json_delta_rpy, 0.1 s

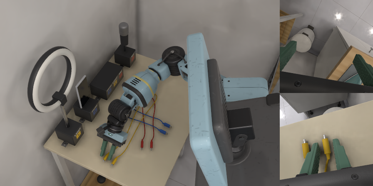R 530 -126 836, 19 56 -81, 95 -33 0, 26. L 289 321 1153, 0 0 -100, 0 100 0, 110. Base. Camera 286 466 2024, 11 -62 -78, -98 -17 0

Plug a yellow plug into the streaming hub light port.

{"right": {"grip": 0.01}}
